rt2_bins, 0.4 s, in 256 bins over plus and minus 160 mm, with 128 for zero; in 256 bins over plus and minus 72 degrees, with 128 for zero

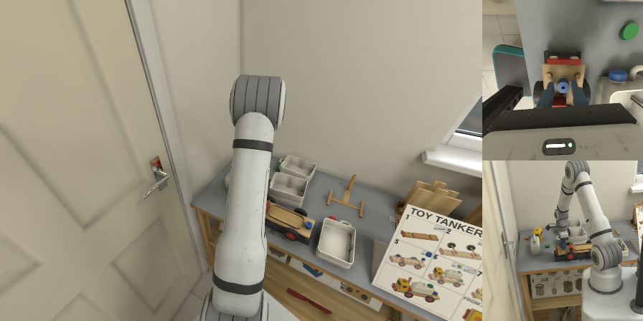R 290 -408 844, 0 0 -100, 27 -96 0, 34. Base. Head -51 39. Camera -22 83 1534, 49 -60 -63, -78 -63 0

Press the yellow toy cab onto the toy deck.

0 135 119 150 128 125 126 154 128 128 128 128 128
